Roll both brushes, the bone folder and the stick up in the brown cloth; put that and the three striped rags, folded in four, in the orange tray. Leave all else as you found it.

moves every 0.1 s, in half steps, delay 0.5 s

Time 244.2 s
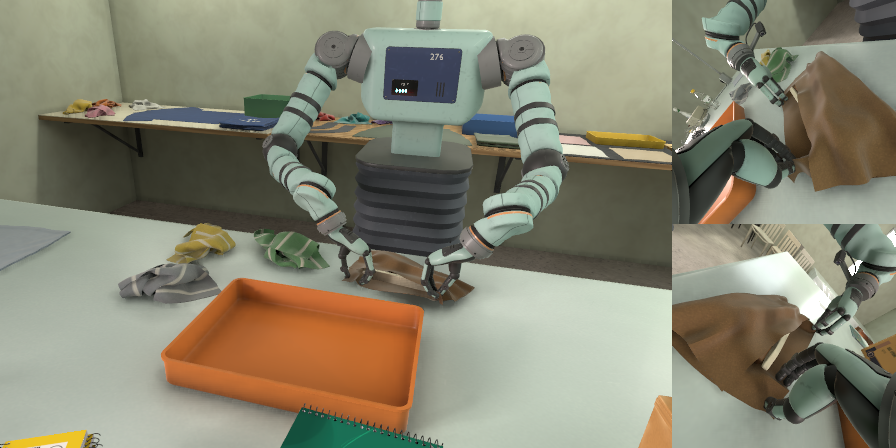C522 R511612461501600500587499451019t514526603i518555604m503559604e463560537 L551606437500600499597500474000t512462602i517453605m502455604e616555487

R504502500t501512495i499487496
R504500498t502511495i498488495m500496500
R506500498t500486506i500507503m500505503
R499498503i500508503m500505503
Ri501509503
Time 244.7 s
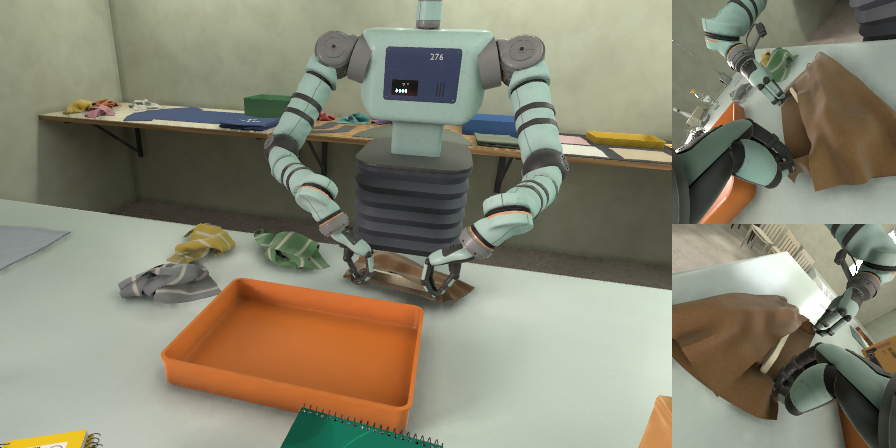C522 R513612460501600499587499451000t515539600i518548603m503546601e464560537 L551606436500600499597500474000t512462602i517453605m502455604e616555487

Ri500508502
Rt500496501i500507502
Rm500502501
Rt500496502i501506502m500501501
Rt500496502
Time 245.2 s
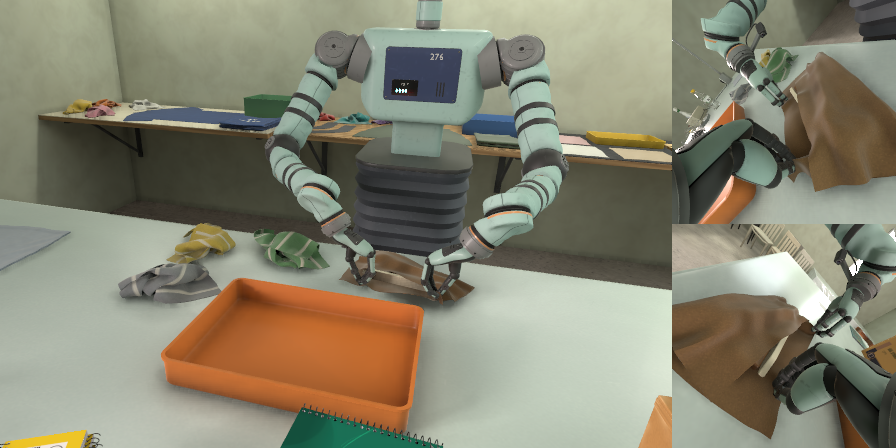C522 R513612460501600499587499451000t512535602i517547604m503548604e464560536 L551606437500600499597500474000t512462602i517453605m502455604e616555486

hold
hold
Rt501495501
hold
Ri500504501
Rt500494501
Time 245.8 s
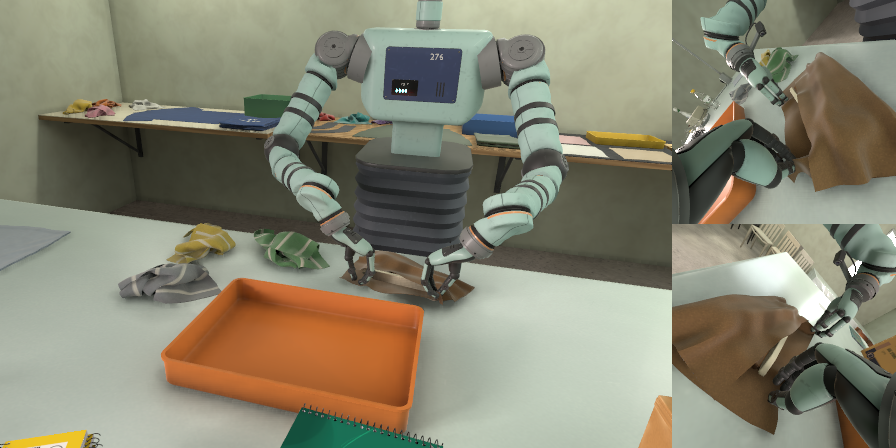C522 R513612460501600499587499451007t512530605i518551606m503550605e464560536 L551606437500600499597500474000t512462602i517453605m502455604e616555486

hold
Ri500503501
hold
Rt500494501
hold
Rt501494500i500504500
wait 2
Rt500496501i500503501
hold
Ri500502501
Rt500497501
Rt500498501m500501500
hold
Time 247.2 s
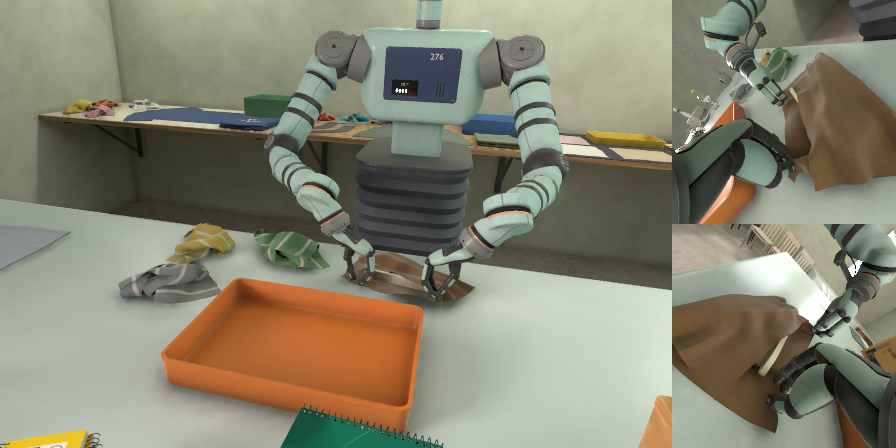C522 R513612460501600499587499451011t513527604i518551605m503549605e464560536 L551606436500600499597500474000t512462602i517453605m502455604e616555486

Ri500502500
Rt500498501i500501500
hold
hold
Rt500498501i500499500
hold
Rt500499501
Ri500499500
hold
hold
Rt499499500
hold
hold
hold
Rt499499499
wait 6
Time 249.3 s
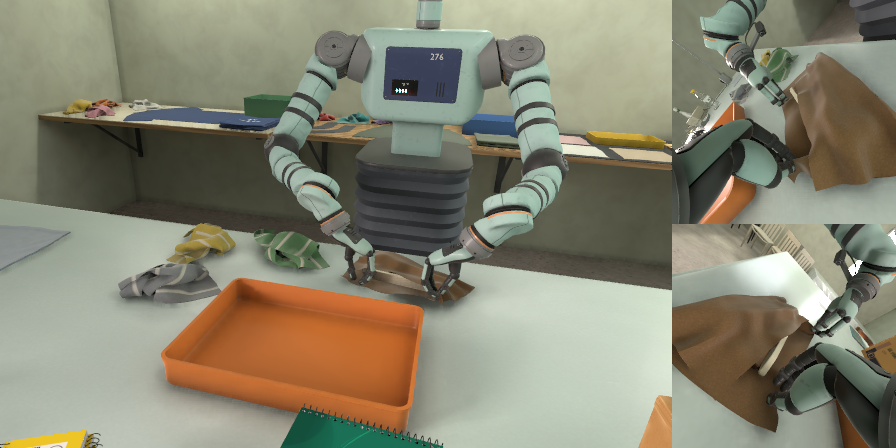C522 R513612460501600499587499451009t513528605i518550605m503550605e464560536 L551606437500600499597500474000t512462602i517453605m502455604e616555486

hold
Rt500501501
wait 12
Rt500499500
hold
Rt500499499
hold
hold
hold
hold
hold
Rt501501501
Rt501498501i500504500m500503500
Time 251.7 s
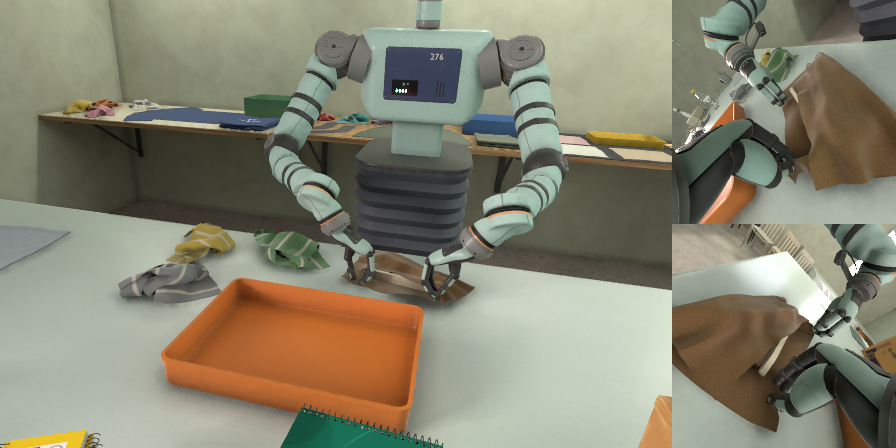C522 R513612460501600499587499451009t513528604i518550605m503550605e464560536 L551606436500600499597500474000t512462602i517453605m502455604e616555486

Rt501492501i500510500m500510501
R501500502t501483500i500518499m500514500
R501496502t501479500i500515500m500514500
R499494503t500480500i500508500m500511500
R499492503t500488499i500501500m500504500
R501490502t499500500i500499500
R501488502t499506500m500499500
R501490502m500499500
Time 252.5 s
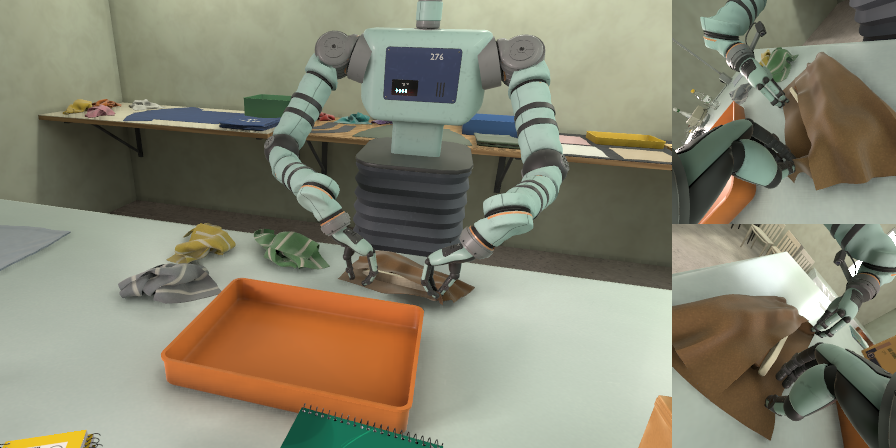C522 R513612460501600499587499451028t513520604i518562605m503560605e464560536 L551606436500600499597500474000t512462602i517453605m502455604e616555486

R501492502t500504500
Rt500499500i500502500m500502500
Rt500493500i500508500m500508500
R501496502t500489500i500511500m500511500
Ri500509500
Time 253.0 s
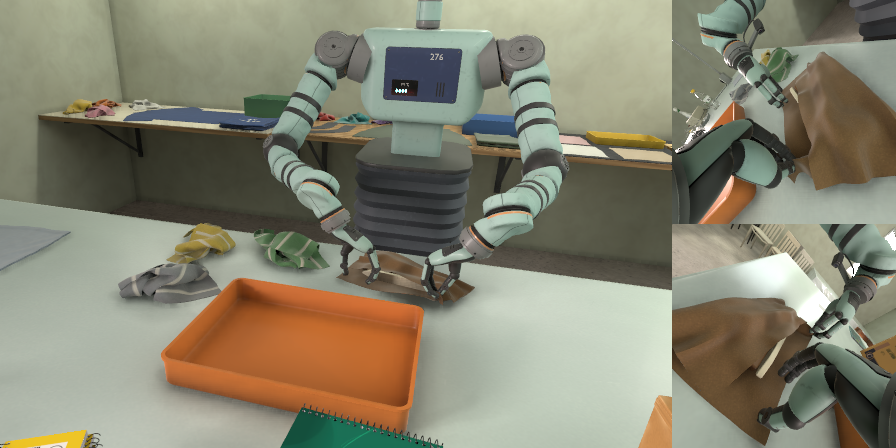C522 R513610460501600499587499451044t513510604i518566605m503567605e463560536 L551606436500600499597500474000t512462602i517453605m502455604e616555487

hold
R500496500
hold
R503496501500498500500
hold
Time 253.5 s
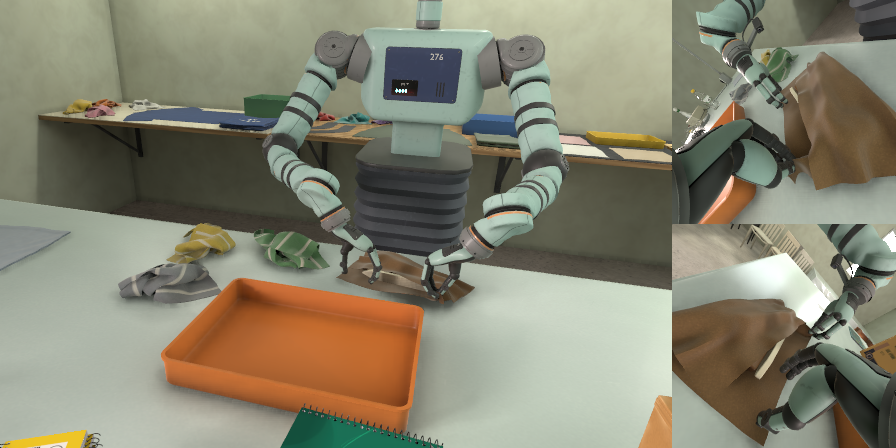C522 R513610460501600499587499451058t512504604i518575605m503575605e463559536 L551606436500600499597500474000t512462602i517453605m502455604e616555487

hold
hold
hold
hold
R501496502500498500500
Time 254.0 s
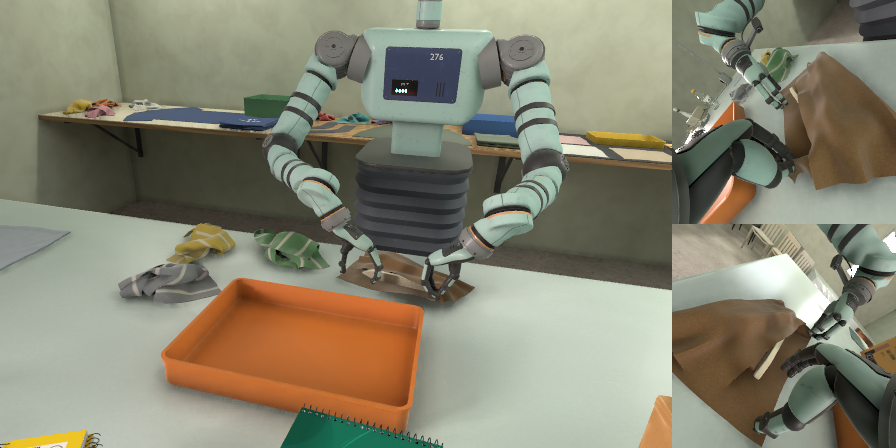C522 R514609460501600499588499452064t513501604i518577605m503577605e463559536 L551606436500600499597500474000t512462602i517453605m502455604e616555487

hold
R501498502
hold
hold
hold
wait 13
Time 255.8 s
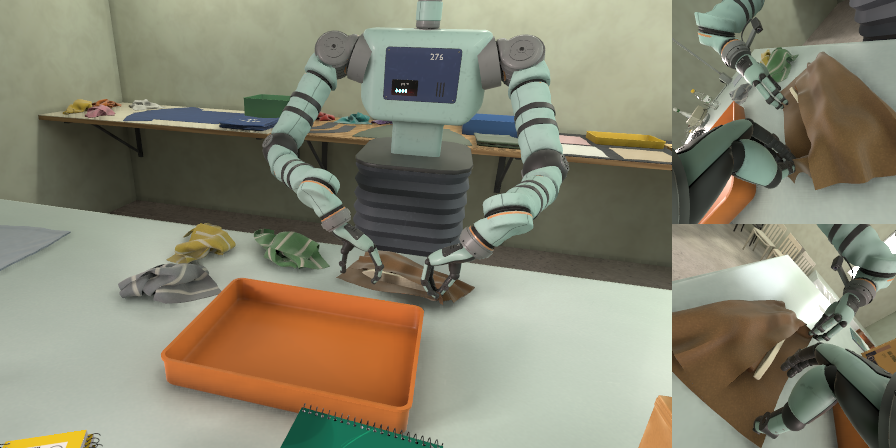C522 R514609460501600500588499453064t513501604i518577605m503577605e463559536 L551606436500600499597500474000t512462602i517453605m502455604e616555487

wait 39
R500498500
R500500500
R498500501
R498502501
R498502501
R498502501
R498502501
hold
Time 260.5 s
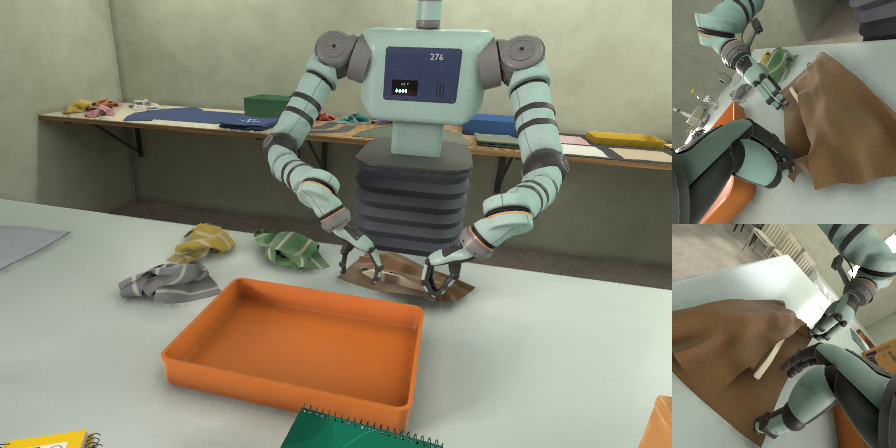C522 R514610460501600500588499453064t513501604i518577605m503577605e463559535 L551606436500600499597500474000t512462602i517453605m502455604e616555487

hold
hold
hold
hold
hold
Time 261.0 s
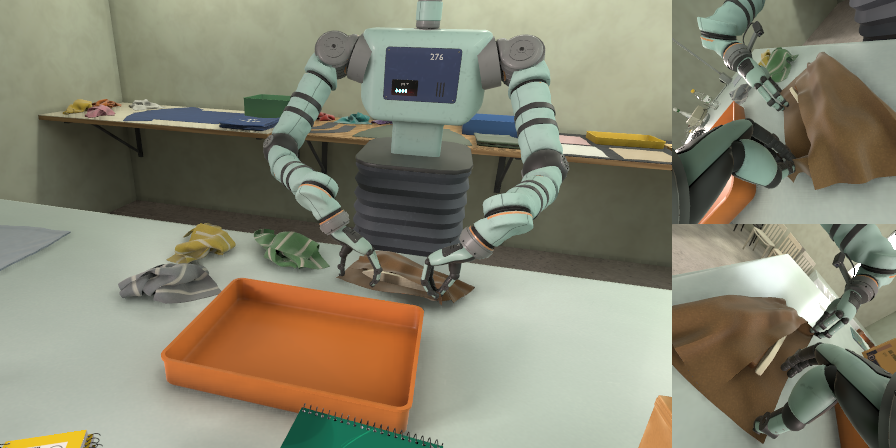C522 R513611460501600500588499453064t513501604i518577605m503577605e464559535 L551606436500600499597500474000t512462602i517453605m502455604e616555487

hold
R501500502
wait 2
R501500502
hold
R501500502
R501500502
R501502502
hold
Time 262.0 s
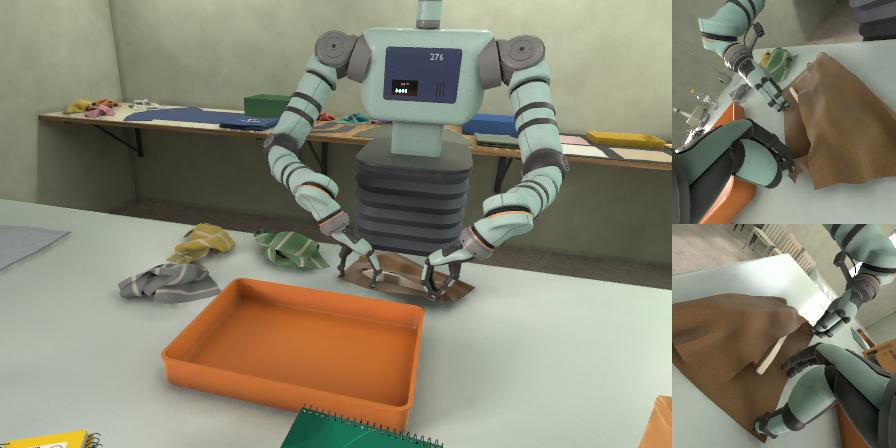C522 R513612460501600500588499453064t513501604i518577605m503577605e464559535 L551606436500600499597500474000t512462602i517453605m502455604e616555487

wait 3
Rt500501501m501501501
hold
hold
Rt500503500i500497500m500498500
R499504503t500505501i500495501
Rt501519499i500486500m500493499
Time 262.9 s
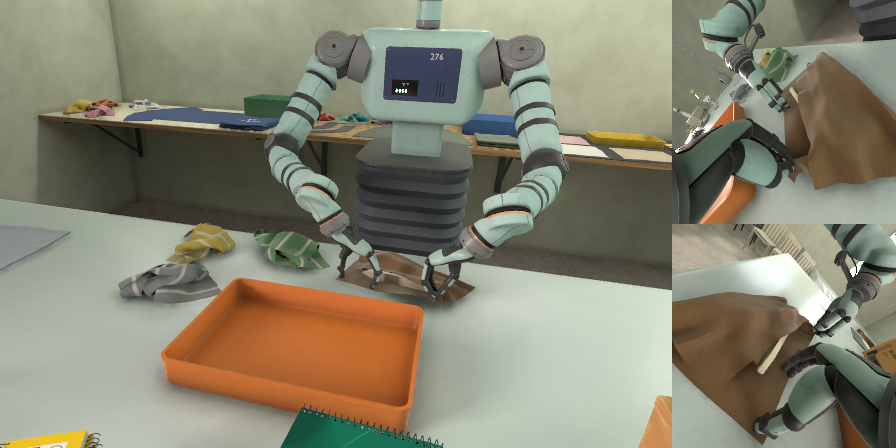C522 R513612460501600499588499453064t513500604i518577605m503577605e464560535 L551606436500600499597500474000t512462602i517453605m502455604e616555486

Rt502533496i500479498m500488499
R501504502500500500500t502535494i499479497m500488499
Rt502529492i499482496m500485498
Rt501511496m500487498
Rt500498501i500496500m500490500
Rt499492503i501500501m500495501
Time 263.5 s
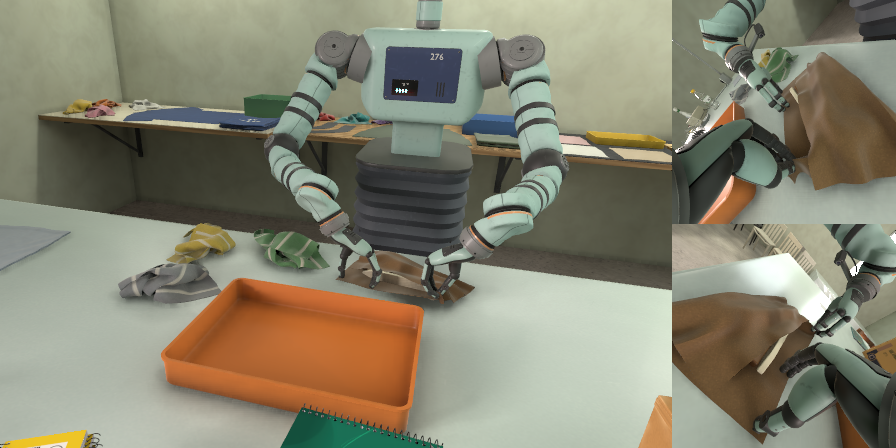C522 R513612460501600499588499453058t513503605i518571606m504575605e464559535 L552606437500600499597500474000t512462602i517453605m502455604e616555486

Rt499492503i501501501
Rt499491502i501506501m500502501
Rt499486502i500513502m500508501
Rt499482502i500517502m500512501
Rt500484502i500516501m500511501
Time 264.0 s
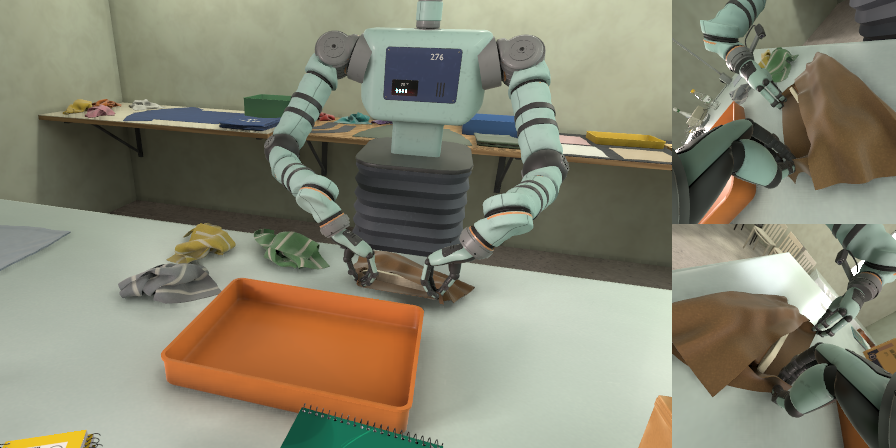C522 R513613459501600499588499453004t514536600i517549603m504556603e464560535 L551606436500600499597500474000t512462602i517453605m502455604e616555487

Rt500486501i500513501m500508501
Rt500489500i500509500m499505500
Ri500503500
Rt501500500i500499499m500499500
Rt500505500i500496500m500496500
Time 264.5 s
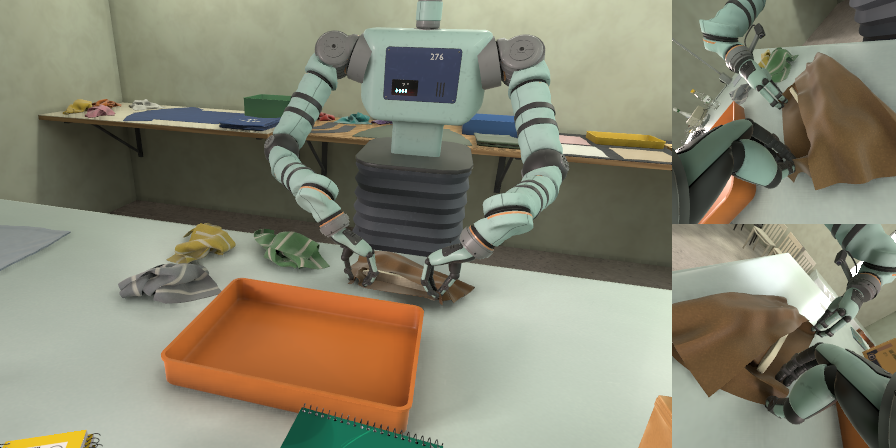C522 R513612460501600499588499453027t513520603i518559605m504562605e464560535 L551606437500600499597500474000t512462602i517453605m502455604e616555487

Rt500506500i500495500
Rt501507500m500499500
Rt502520498i500489499m500495500
Rt503531492i500481496m500491498
Rt503533489i499479494m500488497
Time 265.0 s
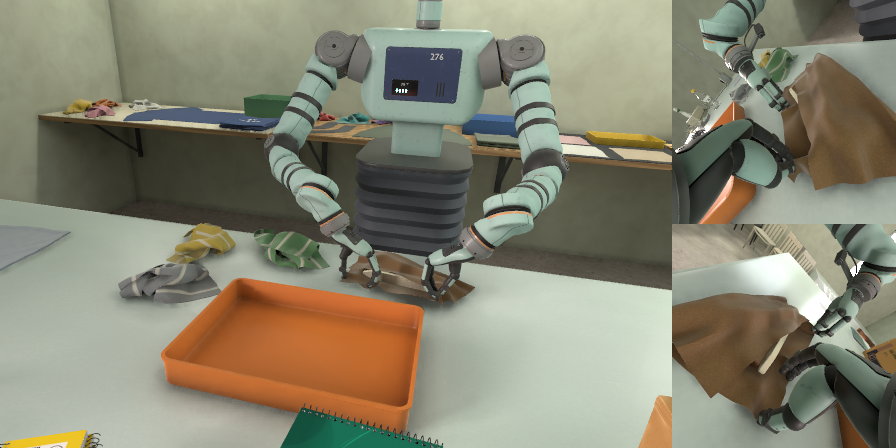C522 R513612459501600499588499453050t512508604i518570605m503570605e464559535 L552606436500600499597500474000t512462602i517453605m502455604e616555486

Rt502522492i499484495m500489498
Rt500505499i500494499
Rt500498502i500496500m500497501
Rt499495503i500497501
Rm500499502
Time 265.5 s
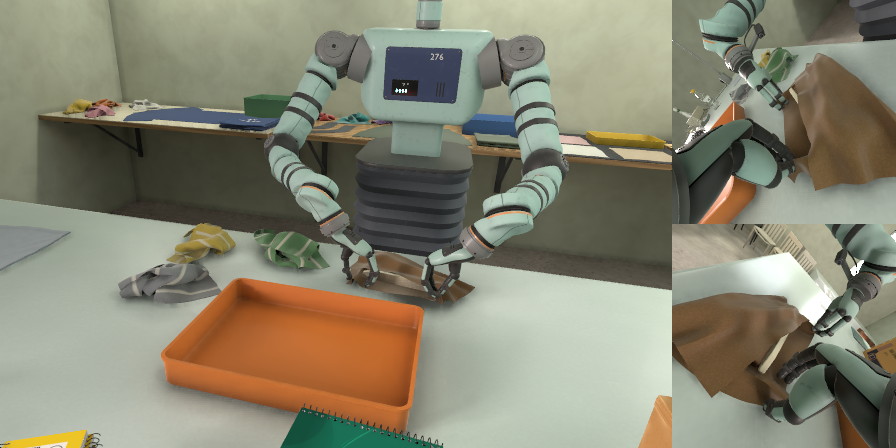C522 R513612460501600499588499453022t514526602i518558604m503563604e464559535 L551606436500600499597500474000t512462602i517453605m502455604e616555486

Rt499496502i500499500
Rt500500501i500498500m500498501
Rt501510497i500492498m500495499
Rt503520490i500486494m500493497
Rt503522489i500484493m501492497
Rt503522488i499483492m501493497
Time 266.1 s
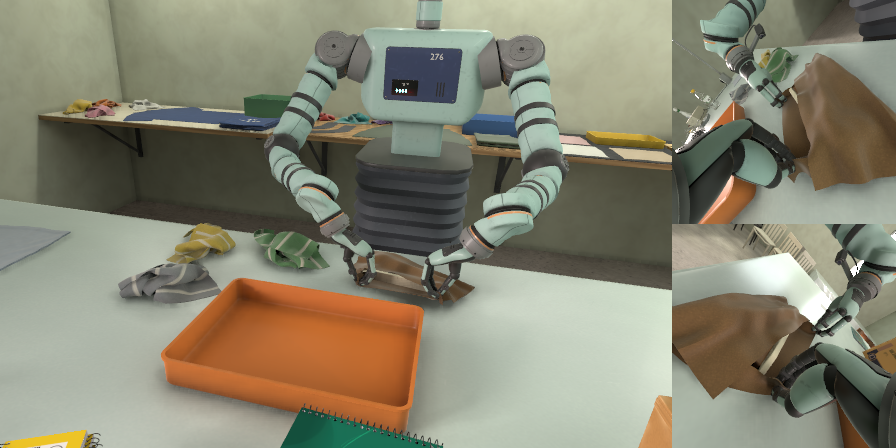C522 R513612460501600499588499452003t514535601i517549604m503552604e464560535 L552606436500600499597500474000t512462602i517453605m502455604e616555487

hold
Rt501522488m500493498
Ri495482492
Rt502522488
Ri496481491m500493497
Rt503523487i497480491
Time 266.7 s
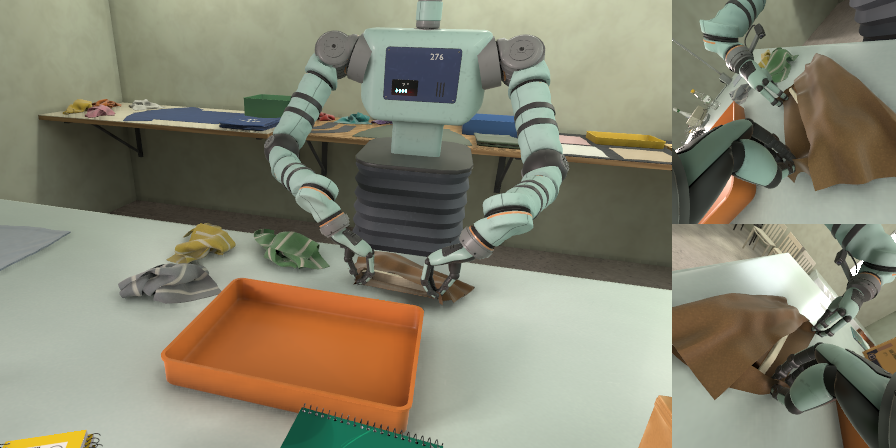C522 R513612459501600499588499452000t515537601i522547604m504547603e464560535 L551606436500600499597500474000t512462602i517453605m502455604e616555486

hold
Ri498479490
Rt503524487m500493497
hold
Rm501493497
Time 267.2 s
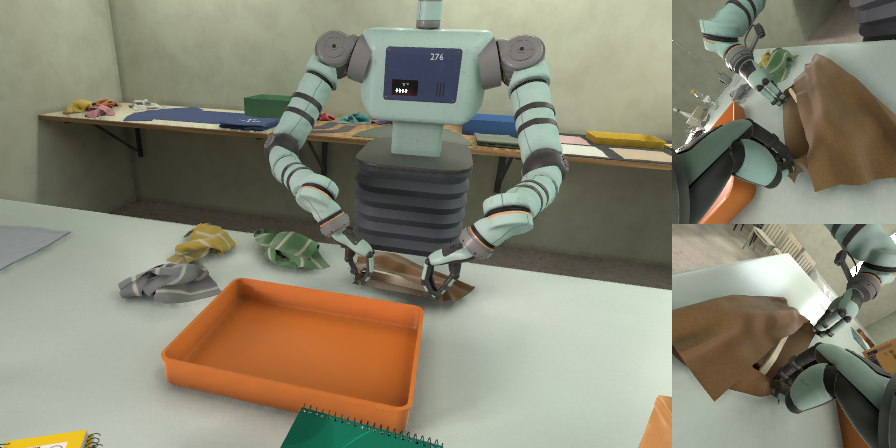C522 R513612460501600499588499453000t514538601i519548605m504545603e464560535 L551606437500600499597500474000t512462602i517453605m502455604e616555486

Rt504524486i499478489
hold
hold
Rm500492496
hold
hold
